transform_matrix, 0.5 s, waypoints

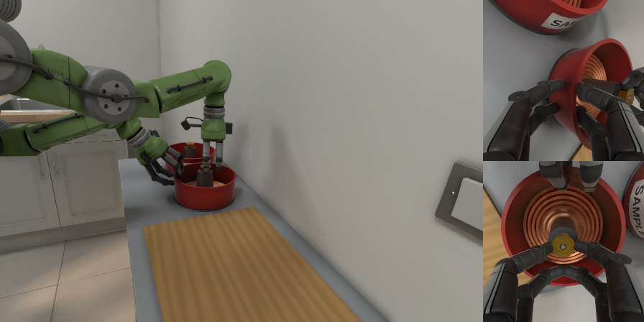R 579 132 980, 0 0 -100, 22 97 0, 23, tips 17 -19 146, 18 20 146, -18 6 141, -18 -5 141. L 479 179 933, 62 2 -78, 73 -37 57, 4, tips 18 14 146, 18 -6 145, -18 -13 145, -18 6 146. Base. Camera 398 -603 1293, 32 88 -36, 94 -32 7
right matrix: -0.975 0.223 -0.001 0.579 0.223 0.975 -0.003 0.132 0.000 -0.003 -1.000 0.980; gripper: 0.023; thumb: 0.017 -0.019 0.146; index: 0.018 0.020 0.146; middle: -0.018 0.006 0.141; ring: -0.018 -0.005 0.141
left matrix: 0.281 0.732 0.621 0.479 0.928 -0.373 0.020 0.179 0.246 0.571 -0.783 0.933; gripper: 0.004; thumb: 0.018 0.014 0.146; index: 0.018 -0.006 0.145; middle: -0.018 -0.013 0.145; ring: -0.018 0.006 0.146
base: 0.000 0.000 0.000

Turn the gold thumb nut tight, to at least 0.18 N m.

right matrix: -0.935 0.356 -0.003 0.579 0.356 0.935 -0.006 0.131 0.001 -0.006 -1.000 0.980; gripper: 0.008; thumb: 0.018 0.006 0.135; index: 0.016 -0.014 0.129; middle: -0.018 -0.012 0.131; ring: -0.018 0.013 0.131
left matrix: 0.275 0.724 0.632 0.479 0.930 -0.366 0.015 0.178 0.243 0.584 -0.775 0.934; gripper: 0.000; thumb: 0.019 0.000 0.140; index: 0.017 0.014 0.134; middle: -0.018 0.006 0.137; ring: -0.018 -0.014 0.135
